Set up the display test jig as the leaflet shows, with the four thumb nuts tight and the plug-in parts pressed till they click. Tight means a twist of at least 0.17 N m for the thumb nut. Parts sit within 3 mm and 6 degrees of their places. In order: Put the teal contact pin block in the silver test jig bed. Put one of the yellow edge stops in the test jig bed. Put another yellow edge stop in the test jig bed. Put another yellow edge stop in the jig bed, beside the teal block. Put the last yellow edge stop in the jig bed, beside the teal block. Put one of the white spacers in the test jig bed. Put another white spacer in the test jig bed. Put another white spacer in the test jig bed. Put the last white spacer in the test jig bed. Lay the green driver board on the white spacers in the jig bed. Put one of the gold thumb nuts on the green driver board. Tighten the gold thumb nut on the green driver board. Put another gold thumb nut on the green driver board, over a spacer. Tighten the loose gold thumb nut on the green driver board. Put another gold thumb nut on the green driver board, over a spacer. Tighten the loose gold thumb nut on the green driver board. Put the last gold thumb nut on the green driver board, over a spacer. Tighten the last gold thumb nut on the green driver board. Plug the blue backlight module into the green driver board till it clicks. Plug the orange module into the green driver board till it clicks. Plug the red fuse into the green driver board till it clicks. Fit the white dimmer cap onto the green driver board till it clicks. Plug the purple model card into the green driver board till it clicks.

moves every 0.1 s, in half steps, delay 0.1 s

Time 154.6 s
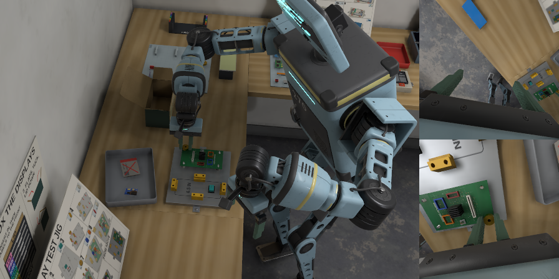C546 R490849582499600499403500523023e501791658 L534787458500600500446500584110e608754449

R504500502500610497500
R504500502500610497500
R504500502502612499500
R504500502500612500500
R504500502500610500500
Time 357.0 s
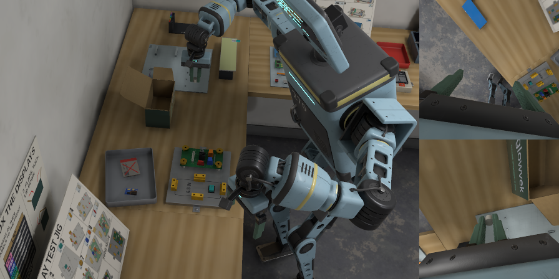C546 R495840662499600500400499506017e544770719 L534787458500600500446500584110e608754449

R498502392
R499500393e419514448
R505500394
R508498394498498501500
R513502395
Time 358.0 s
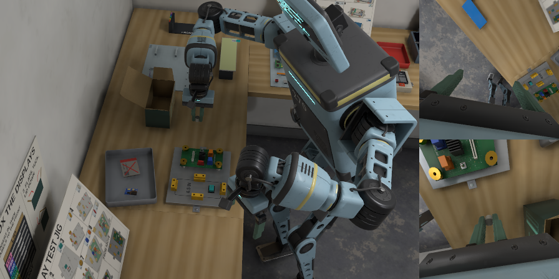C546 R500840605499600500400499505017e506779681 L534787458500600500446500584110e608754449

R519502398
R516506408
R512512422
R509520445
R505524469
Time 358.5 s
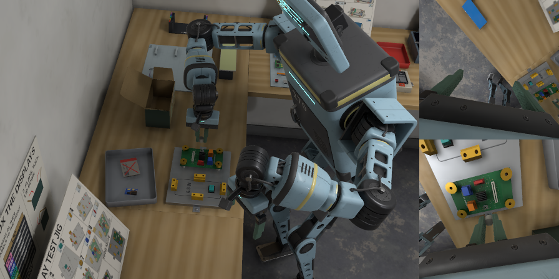C546 R504843582499600500400499505017e499783658 L534787458500600500446500584110e608754449

R502516487
hold
hold
hold
R502504499
R503508500
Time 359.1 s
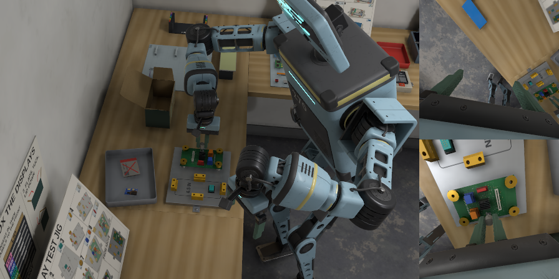C546 R505845581499600500400499505017e499785657 L534787458500600500446500584110e608754449

R503512500
R500512500
R500512500
R500510500
R500510500e500498500
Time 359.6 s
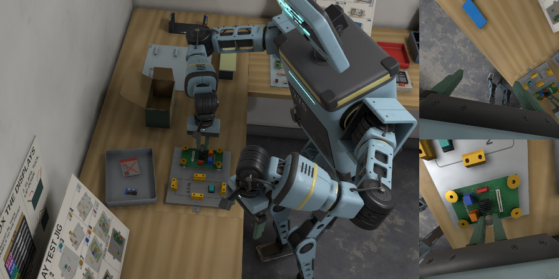C546 R505848581499600500400499505017e500786657 L534787458500600500446500584110e608754449

R500512500
R500510500
R500512500
R500514500
R500518500
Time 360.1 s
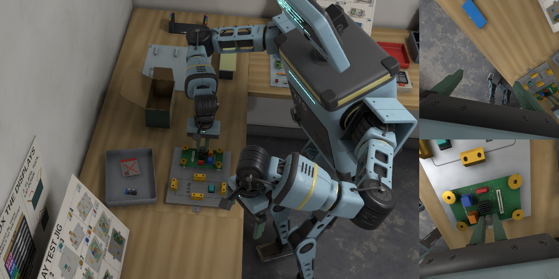C546 R505850581499600500400499505017e500786657 L534787458500600500446500584110e608754449

R502522499
R502526499
hold
hold
hold
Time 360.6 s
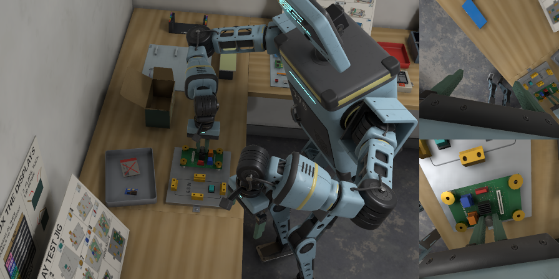C546 R505851581499600500400499505017e500787656 L534787458500600500446500584110e608754449

R501514502
R500508500
R500506500
R500506500500500500510
R500504500500500500509
R500500500
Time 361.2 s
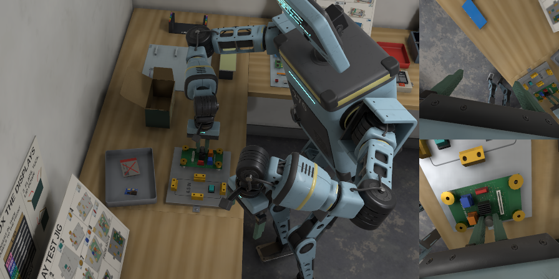C546 R505851581499600500400499505026e500787656 L534787458500600500446500584110e608754449

hold
R500496500
R500476500
R500452500
R500428500497500500500
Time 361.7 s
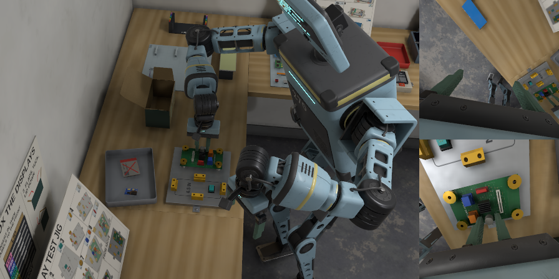C546 R505846581499600500400499505026e499785657 L534787458500600500446500584110e608754449

R499410498496500498497
R497398500497500500500
R498396501497500500500e495444507
R493398511497500500500
R485402523497502500500
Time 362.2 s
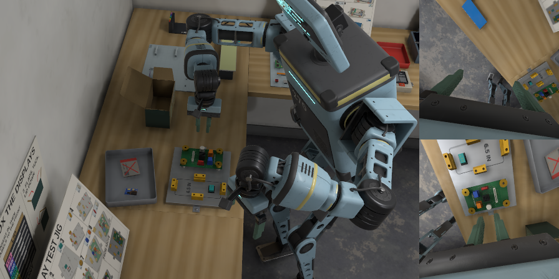C546 R504820581499600496400499505023e498772660 L534787458500600500446500584110e608754449

R472424550494500500500
R460452573494500500500
R453478590
R450494592497500500500
R450502592497500500500
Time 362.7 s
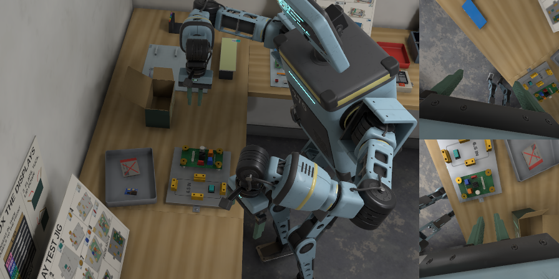C546 R494808600499600492400500505023e505768679 L534787458500600500446500584110e608754449

R451502594496500501500e546500579
R449502595496500501500e549500577
R449500595497500500500e547498565
R451502594496500498500
R449500595496500501500
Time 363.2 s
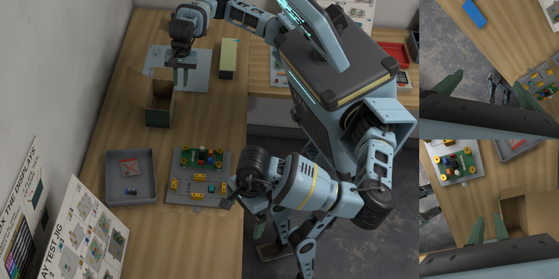C546 R481807625499599487400500505023e517768698 L534786458500600500446500584110e608753449

R449502595496500501500
R450500592
R451502594497502500500
R449502595497502500500
R449500595496500501500
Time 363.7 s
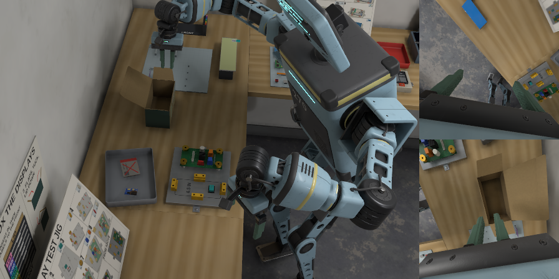C546 R467808651499599483400500506023e526769707 L534787458500600500446500584110e608753449

R451500594496500501500
R451500594497500500500
R450502592497500500500
R451510591496500501500
R454524586
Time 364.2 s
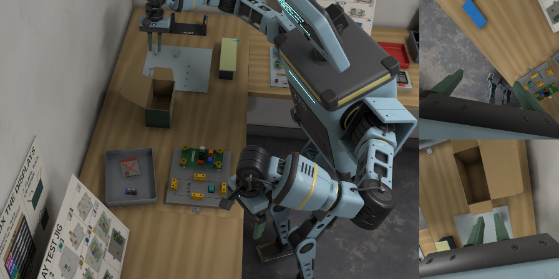C546 R453809676499598479400500505023e527769708 L534787458500600500446500584110e608753449

R464552569497500500500
R475580548496500501500e489508493
R487598524e499516498
R495602510497500503500e500524500
R500596500496500501500
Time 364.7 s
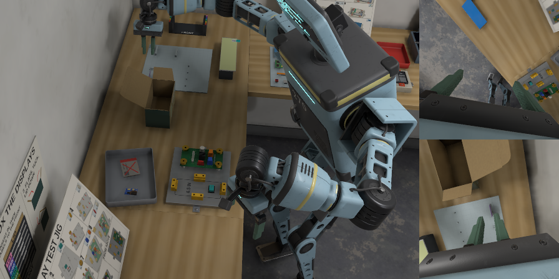C546 R447829687499597475400500505023e525773706 L534787458500600500446500584110e608754449

R502584499
R500564497
R502548499
R502524499
hold
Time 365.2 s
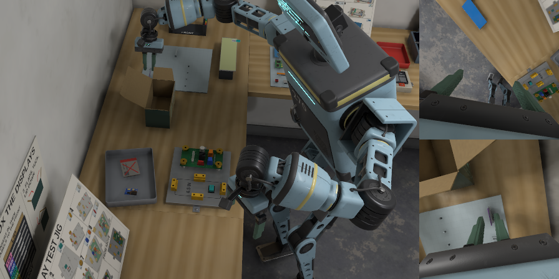C546 R448845687499597474400500505023e524778705 L534787458500600500446500584110e608754449

R500500500
hold
R498502501
R497518500498500501500
R497534497
R497538497498500501500
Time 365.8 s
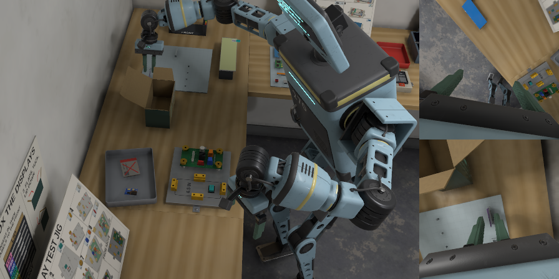C546 R447849687498596474400499505023e523779704 L534787458500600500446500584110e608754449

R497532497
R500520500
R500506500
hold
R500500500500500500478
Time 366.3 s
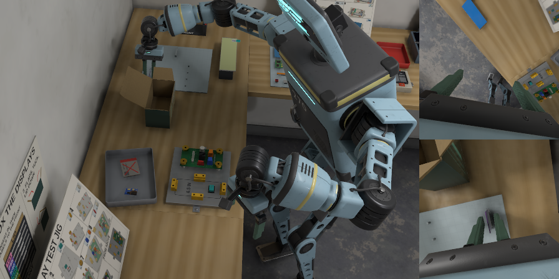C546 R447853687497596473400499505023e523781703 L534787458500600500446500584110e608754449

R500500500
hold
hold
hold
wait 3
R500476500
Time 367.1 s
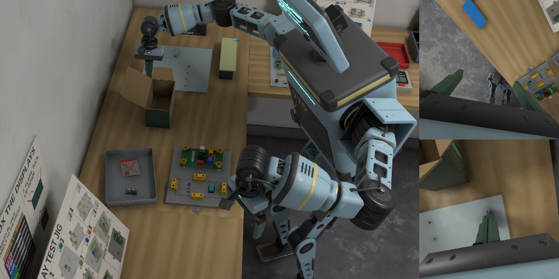C546 R447853687497596473400499505000e523781703 L534787458500600500446500584110e608754449

R500452500
R498426501
R500410500
R497398500
R499396498
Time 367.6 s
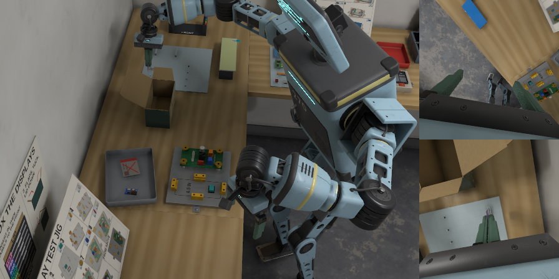C546 R447833687497596473400499505000e525775706 L534787458500600500446500584110e608754449

R499394498
R502398496
R512414474e503472503
R521436448
R532464423
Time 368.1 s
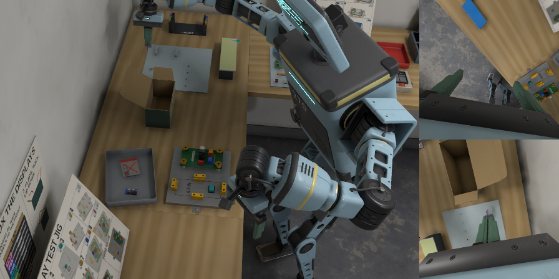C546 R449809681497596473400499505000e526768707 L534787458500600500446500584110e608754449

R538490408
R541500403
R542500401
R542500401
R542500401
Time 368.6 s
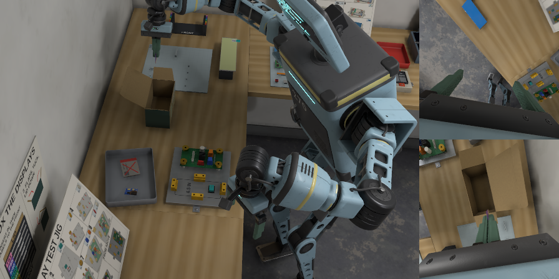C546 R460807656498596474400499505000e527769708 L534787458500600500446500584110e608754449

R542500401
R542500401
R542500404
R541500403e470494470
R542500401
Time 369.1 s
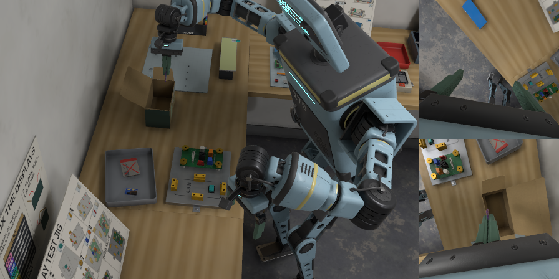C546 R472807630498596474400499505000e521769702 L534787458500600500446500584110e608754449

R542498401
R542500404
R541500403
R542500401
R542500401e457494434
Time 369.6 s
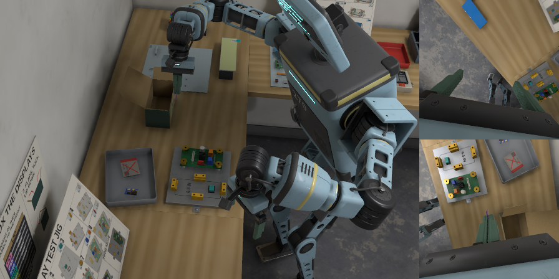C546 R483807603498596474400499505000e510770688 L534787458500600500446500584110e608753449

R541500403
R542498404
R544500403
R540512408
R528546434
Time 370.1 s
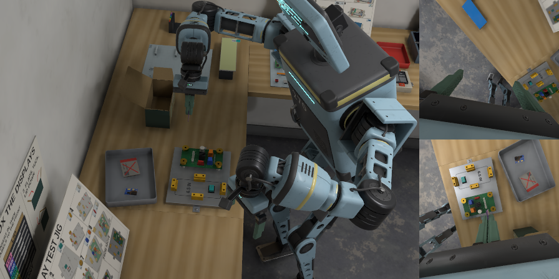C546 R495808578498596474400499505000e500769667 L534787458500600500446500584110e608754449

R516580463
R507600486e500542494
R502602499e505542503
R501594502e507542505
R501582502e505538503
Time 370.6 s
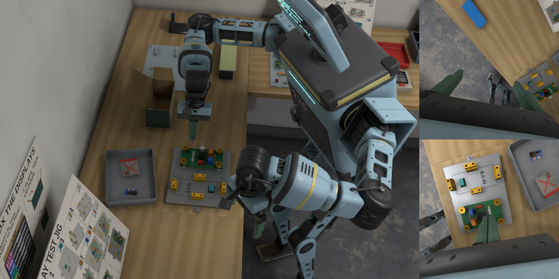C546 R497832573498596474400500505000e500780664 L534787458500600500446500584110e608753449

R500564500
R500546500
R500522500
hold
R500500500
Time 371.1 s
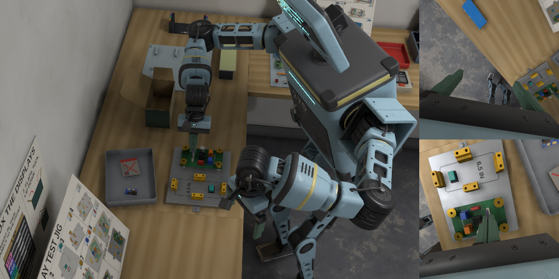C546 R497843573498596473400499505000e501785664 L534787458500600500446500584110e608754449

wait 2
R501502502
R503504500
R503506500
R503506500
R501508502
R500510500
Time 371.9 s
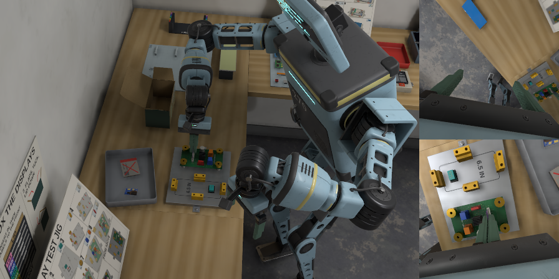C546 R497844573498596474400499505000e501786664 L534787458500600500446500584110e608754449

R500512500
R500510500
R500510500
R500512500
R500516500
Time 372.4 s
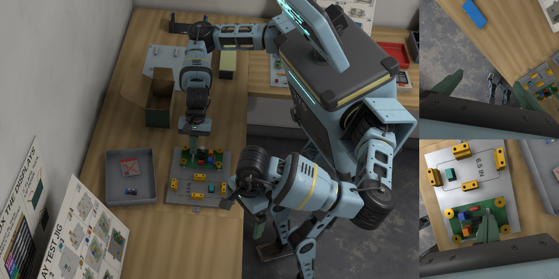C546 R497846573498596473400499505000e501787664 L534787458500600500446500584110e608754449

R500518500
R500520500
R500522500
R500522500
R500524500
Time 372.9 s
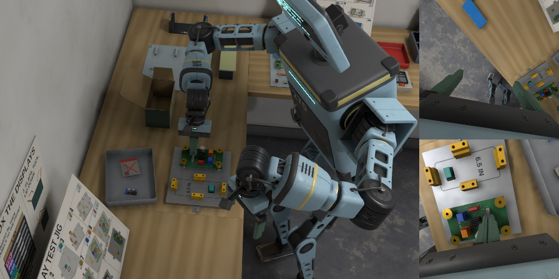C546 R497847573498596473400499505000e501787664 L534787458500600500446500584110e608754449

R497502500500500500500
R500502500
hold
hold
hold
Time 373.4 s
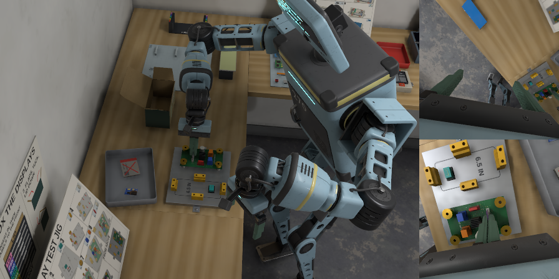C546 R497847573498596473400499505000e501787664 L534787458500600500446500584110e608754449

hold
R500502500500500500513
hold
hold
hold
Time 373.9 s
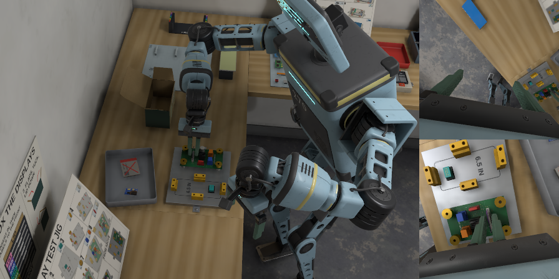C546 R497848573497596473400499505014e501788664 L534787458500600500446500584110e608754449

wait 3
R500488500
R500470500
R502448499
R506430498
R513418494
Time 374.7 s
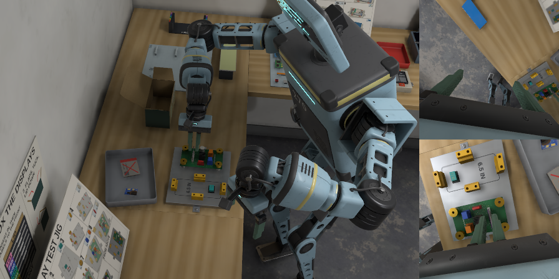C546 R498837573497596473400499505014e501783664 L534787458500600500446500584110e608754449

R521414490502500499540
R529416488502500499540e491456484
R537418485500500500540e492456481
R540428485500500500540e493462480
R540442485500500497540e493470477
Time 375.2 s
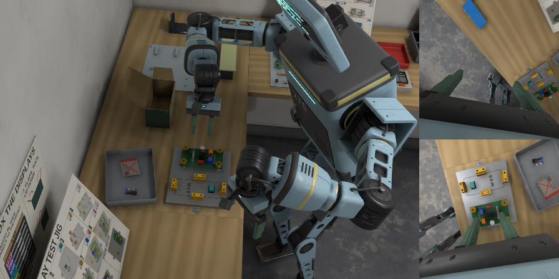C546 R506816570497596473400499505058e498772660 L534787458500600500446500584110e608754449

R532454486502500499532
R525466489500500500500
R515478493
R504492499
hold
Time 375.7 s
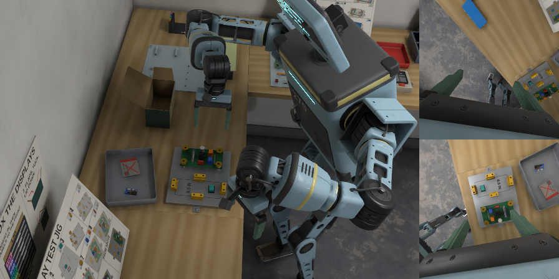C546 R512808567498596473400499505090e498768656 L534787458500600500446500584110e608754449

hold
hold
hold
hold
hold
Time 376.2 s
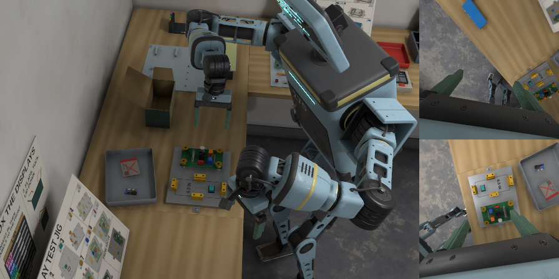C546 R512808567498596473400499505090e498768656 L534787458500600500446500584110e608754449

hold
hold
hold
hold
hold
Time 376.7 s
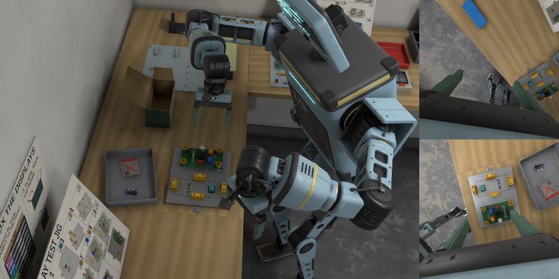C546 R512808567498596473400499505090e498768656 L534787458500600500446500584110e608754449

done
